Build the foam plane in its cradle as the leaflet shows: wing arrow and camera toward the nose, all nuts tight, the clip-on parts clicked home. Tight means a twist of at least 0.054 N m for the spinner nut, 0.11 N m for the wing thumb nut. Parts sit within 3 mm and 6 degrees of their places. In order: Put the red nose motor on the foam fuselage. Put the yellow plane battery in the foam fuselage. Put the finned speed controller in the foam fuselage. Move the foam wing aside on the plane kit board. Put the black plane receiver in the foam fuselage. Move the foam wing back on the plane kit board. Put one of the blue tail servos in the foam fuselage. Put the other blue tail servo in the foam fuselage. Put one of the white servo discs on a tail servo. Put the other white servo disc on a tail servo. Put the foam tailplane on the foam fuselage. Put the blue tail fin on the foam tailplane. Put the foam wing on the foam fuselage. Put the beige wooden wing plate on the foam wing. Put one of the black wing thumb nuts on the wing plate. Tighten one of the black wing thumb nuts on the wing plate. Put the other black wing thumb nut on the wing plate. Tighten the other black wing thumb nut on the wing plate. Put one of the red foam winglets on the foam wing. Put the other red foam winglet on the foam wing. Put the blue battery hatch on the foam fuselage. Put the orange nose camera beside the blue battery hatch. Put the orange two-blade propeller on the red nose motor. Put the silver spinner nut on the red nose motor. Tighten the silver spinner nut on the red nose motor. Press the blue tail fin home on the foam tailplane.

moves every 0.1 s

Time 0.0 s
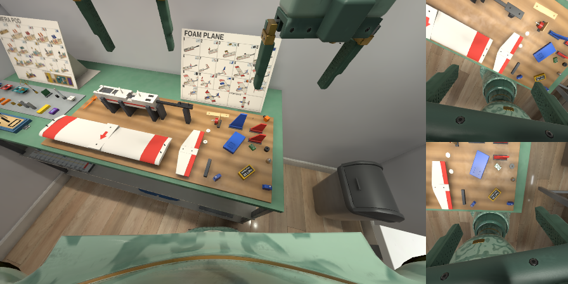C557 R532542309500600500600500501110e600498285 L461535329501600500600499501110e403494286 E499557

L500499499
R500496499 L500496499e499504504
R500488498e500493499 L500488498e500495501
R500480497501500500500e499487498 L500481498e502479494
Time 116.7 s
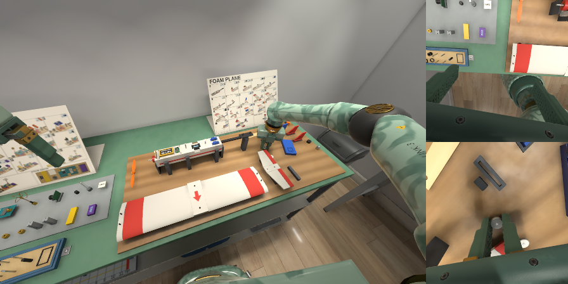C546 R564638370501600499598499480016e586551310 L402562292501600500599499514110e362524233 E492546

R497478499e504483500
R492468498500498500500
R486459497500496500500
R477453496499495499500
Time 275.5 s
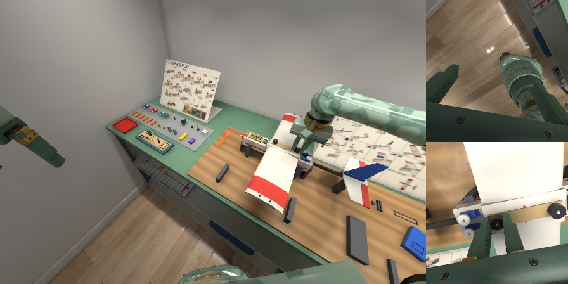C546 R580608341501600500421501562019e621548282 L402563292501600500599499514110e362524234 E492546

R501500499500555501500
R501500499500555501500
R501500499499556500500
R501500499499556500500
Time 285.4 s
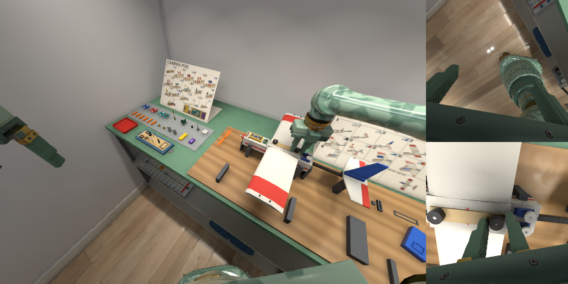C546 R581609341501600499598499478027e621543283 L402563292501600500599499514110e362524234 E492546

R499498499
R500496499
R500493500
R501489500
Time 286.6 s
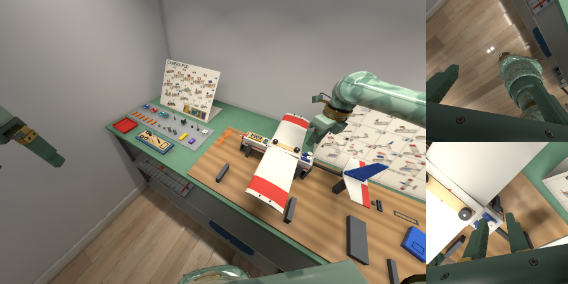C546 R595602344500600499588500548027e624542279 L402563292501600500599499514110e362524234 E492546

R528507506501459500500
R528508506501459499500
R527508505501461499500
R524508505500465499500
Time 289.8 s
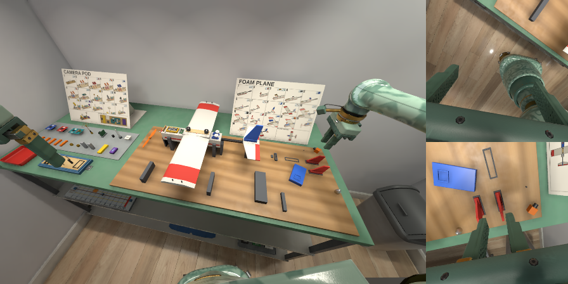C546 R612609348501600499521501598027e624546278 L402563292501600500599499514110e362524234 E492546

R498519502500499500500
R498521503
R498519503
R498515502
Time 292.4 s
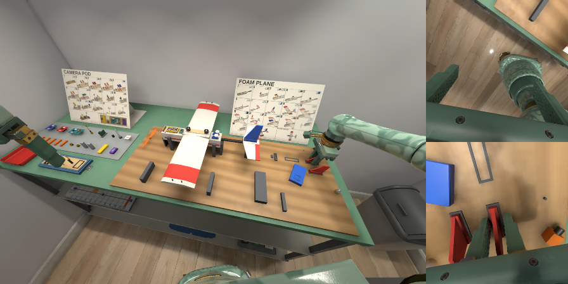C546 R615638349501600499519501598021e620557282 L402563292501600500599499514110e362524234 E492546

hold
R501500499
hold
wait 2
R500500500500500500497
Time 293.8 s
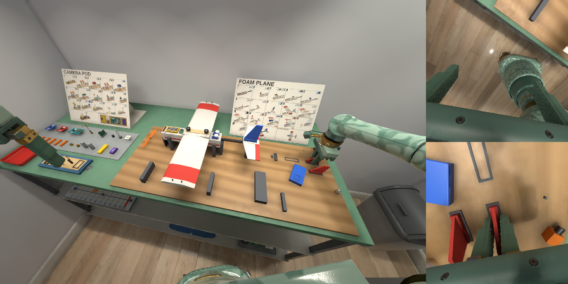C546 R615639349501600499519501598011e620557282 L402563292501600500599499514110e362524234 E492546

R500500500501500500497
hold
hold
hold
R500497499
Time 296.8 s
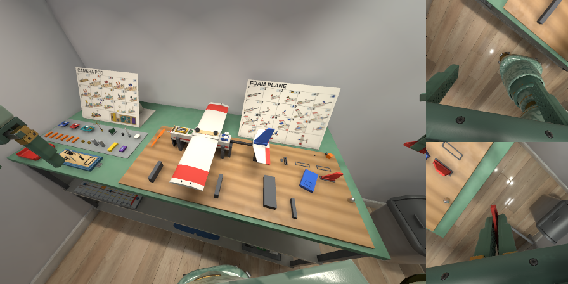C546 R664589327500600500578500562006e631541263 L402562292501600500599499514110e362524234 E492546

B521522549
B524525555
B526527560
B527529565
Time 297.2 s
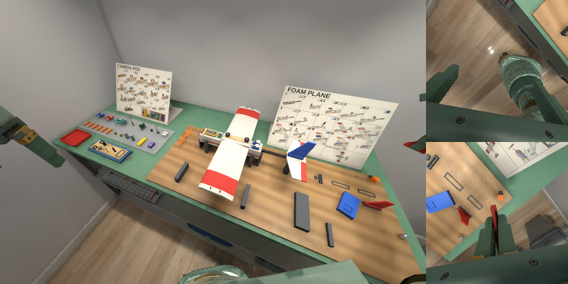C546 R664589327500600500578500562006e631541262 L402562292501600500599499514110e362524233 E492546

B528531568
B529532569
B529531569
B529531568
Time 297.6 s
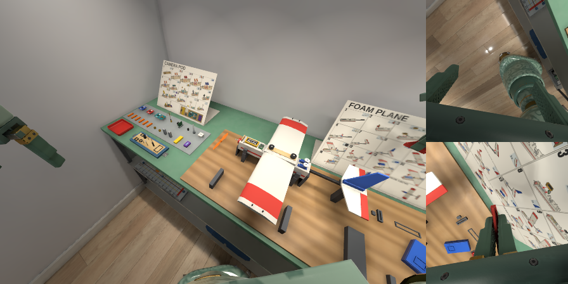C546 R664589327501600500578500562006e632541262 L402563292501600500599499514110e362524233 E492546

B527529564
B525527560
B523524555
B521522548
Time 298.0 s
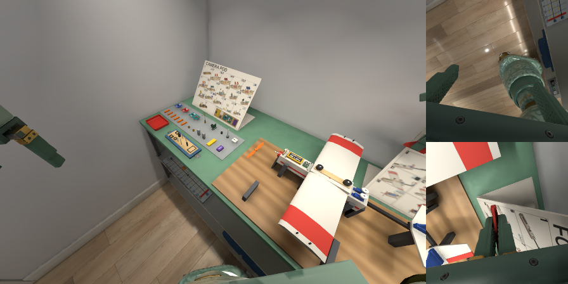C546 R664589327501600500578500562006e632541263 L402563292501600500599499514110e362524233 E492546

B517518540
B514514532
B510510522
B506505512
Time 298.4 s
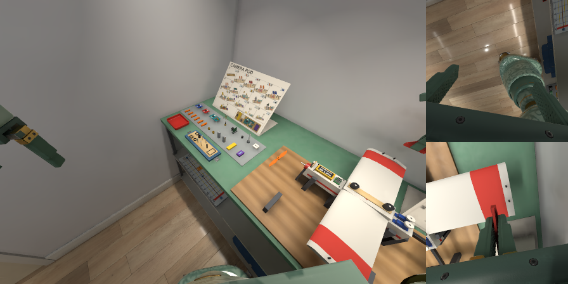C546 R664589327501600500578499562006e632541262 L402563292501600500599499514110e362524233 E492546

hold
hold
hold
hold
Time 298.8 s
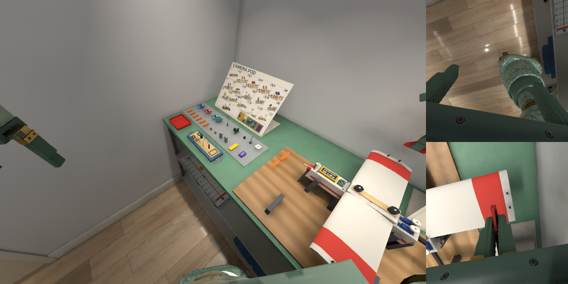C546 R664589327501600500578500562006e631541263 L402562292501600500599499514110e362524234 E492546

hold
hold
hold
R500507499
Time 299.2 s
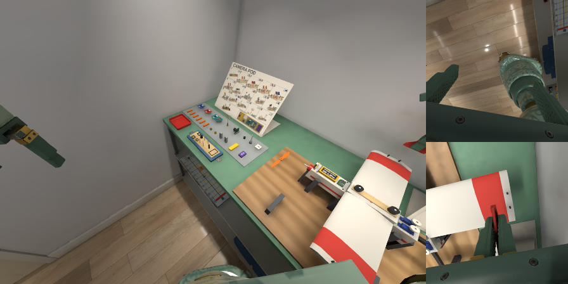C546 R664589327501600500578500562006e631541263 L402562292501600500599499514110e362524234 E492546

R500514499
R501521498
R502524498
R501522498
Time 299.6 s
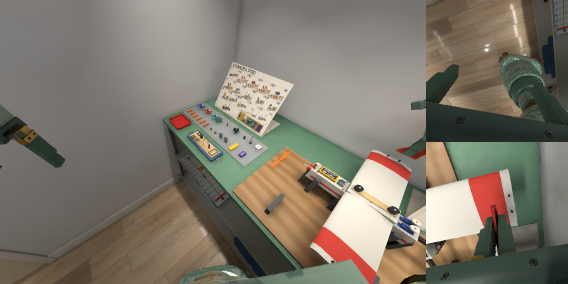C546 R664598327501600500578500562006e632542262 L402562292501600500599499514110e362524234 E492546

R501517499
R501509499
R500503499
hold
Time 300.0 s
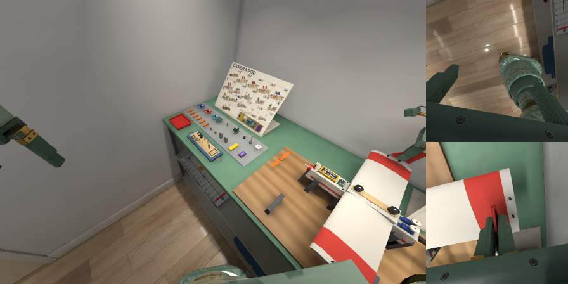C546 R664602326501600500578500562006e632543262 L402562292501600500599499514110e362524234 E492546

hold
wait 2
R500499501
R499499501
hold
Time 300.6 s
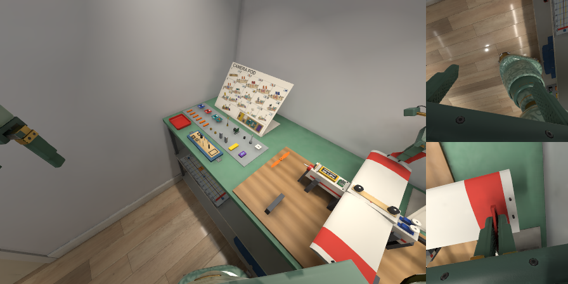C546 R664602327501600500578499562006e632543262 L402563292501600500599499514110e362524234 E492546

hold
hold
R501500501
R503500503
R506501506500501501500
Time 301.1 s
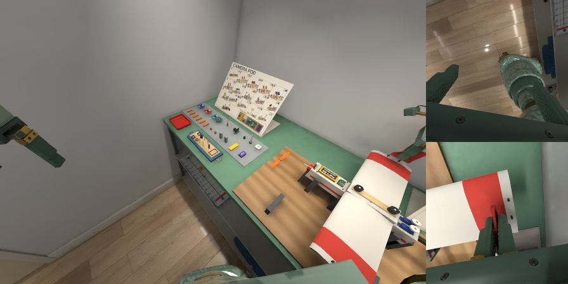C546 R665602328500600500578500562006e631543263 L402563292501600500599499514110e362524234 E492546

R508502509
R509502510
R508503508499500499500
R505504505
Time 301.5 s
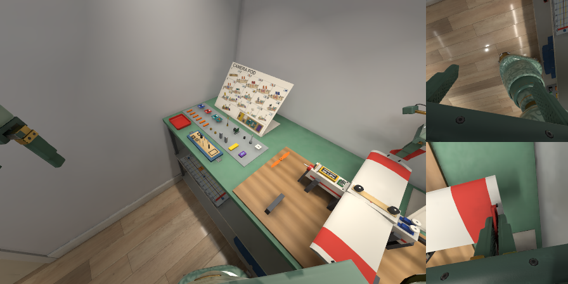C546 R668604331500600499579501562006e628545271 L402563292501600500599499514110e362524234 E492546

R502505502
R501507500
R500507500
R500504500
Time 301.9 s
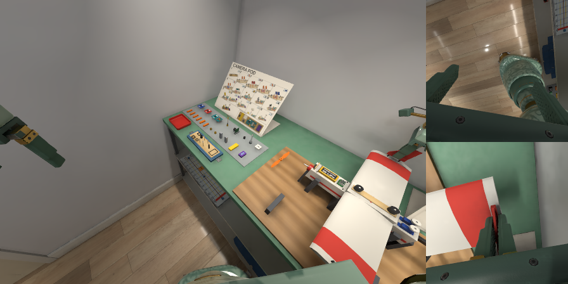C546 R668607332500600499579501562006e627546273 L402562292501600500599499514110e362524234 E492546

hold
hold
R500500499500500501508
hold
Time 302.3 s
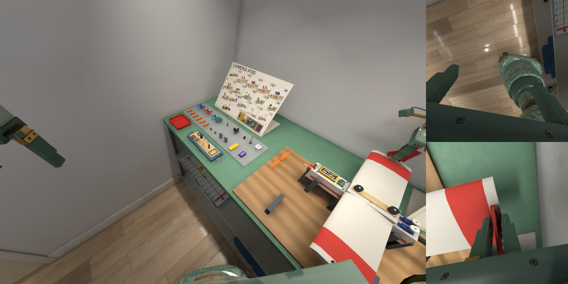C546 R669607331499600499579501562014e627546273 L402563292501600500599499514110e362524234 E492546

R500500500
hold
hold
hold
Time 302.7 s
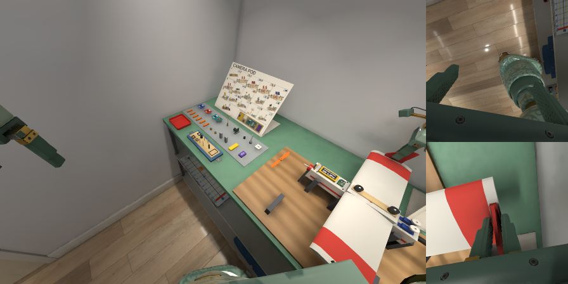C546 R669607331499600499579501562014e626546274 L402563292501600500599499514110e362524234 E492546

hold
R501500501
hold
hold
hold
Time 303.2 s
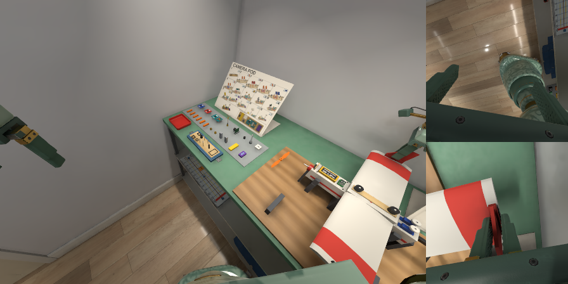C546 R669607332499600499579501562014e626547275 L402563292501600500599499514110e362524233 E492546

R500499499
R499499498
R498499498
R498500498
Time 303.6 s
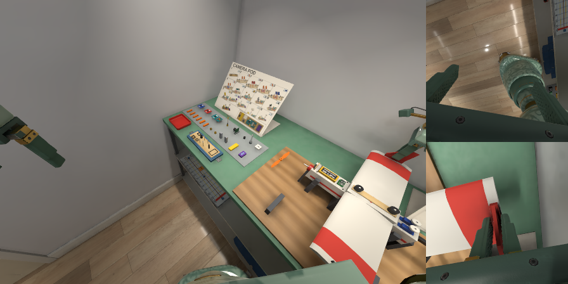C546 R668607331499600499579501562014e627546273 L402562292501600500599499514110e362524234 E492546

hold
hold
R501499500
R501499501
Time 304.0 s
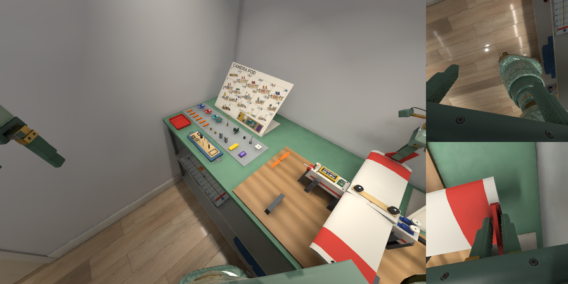C546 R668607331499600499579501562014e627546273 L402563292501600500599499514110e362524234 E492546

hold
hold
hold
R500500499500500500507
hold
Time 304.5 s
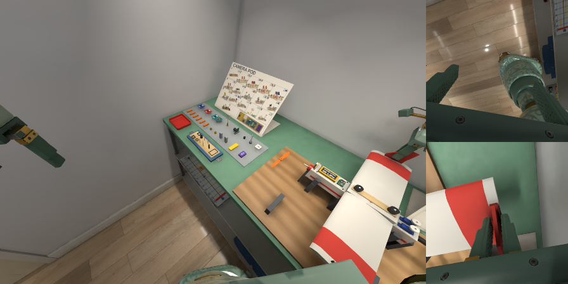C546 R668607332499600499579501562016e627546274 L402563292501600500599499514110e362524234 E492546

R500499500
R500499500
R500496500
R500489499
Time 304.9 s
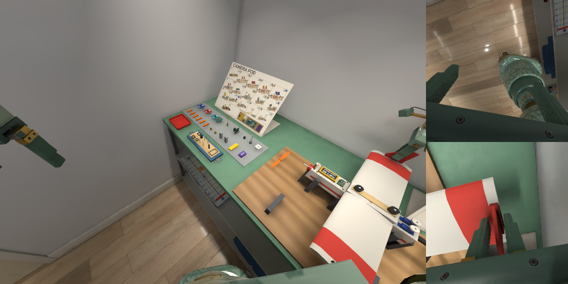C546 R668606332499600499579501562021e627546274 L402563292501600500599499514110e362524234 E492546

R500478500
R499467500
R492462501500497499500
R483462503500494499500
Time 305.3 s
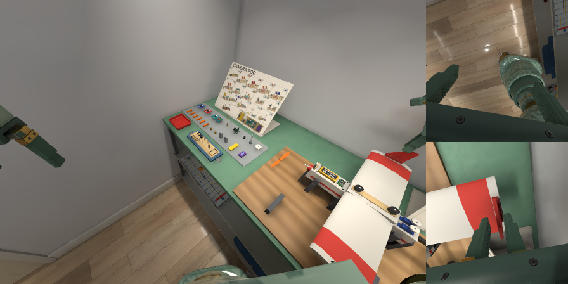C546 R667594332500600499578501563021e628543272 L402563292501600500599499514110e362524234 E492546

R471469506500490500500
R458480509500485500500
R448491512500482500500
R443497513499480501500
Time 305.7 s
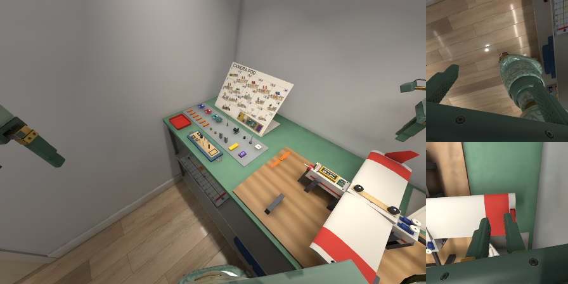C546 R654585335501600500567499574021e629541268 L402563292501600500599499514110e362524234 E492546

R440499513499478501500
R438500513499478501500
R441503513499479501500e495498511
R446507512500481501500e494500513
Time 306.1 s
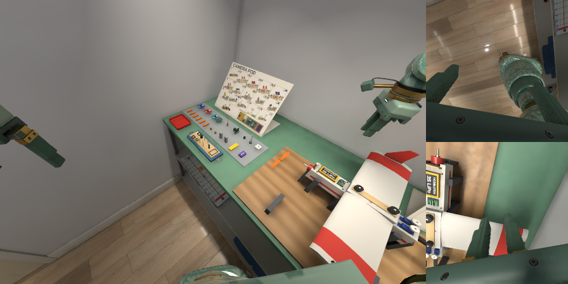C546 R627585342501600499538501593021e628541271 L402562292501600500599499514110e362524234 E492546

R456510510500485501500
R467515507499489501500
R481515504500493501500
R491514501
